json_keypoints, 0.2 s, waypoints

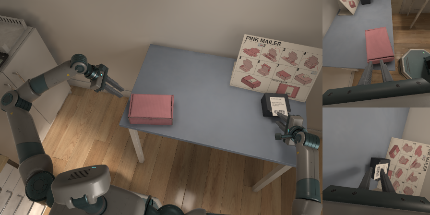R 667 -656 114, 73 16 -67, 66 11 74, 30. L 612 144 160, 10 -56 -82, -98 -17 0, 27. Base. Camera -22 -260 1207, 49 15 -86, 24 -97 -3
{"right": {"points": [580.1, -674.9, 193.8, 651.0, -658.8, 95.2, 683.8, -653.6, 132.2]}, "left": {"points": [600.3, 211.1, 258.2, 589.2, 139.6, 159.7, 635.4, 147.8, 159.7]}, "base": [0.0, 0.0, 0.000]}

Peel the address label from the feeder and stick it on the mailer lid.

{"right": {"points": [581.6, -701.0, 190.9, 656.1, -687.9, 94.5, 687.7, -682.5, 132.6]}, "left": {"points": [600.3, 211.3, 258.1, 589.2, 139.7, 159.6, 635.4, 147.9, 159.6]}, "base": [-0.1, 0.0, 0.000]}
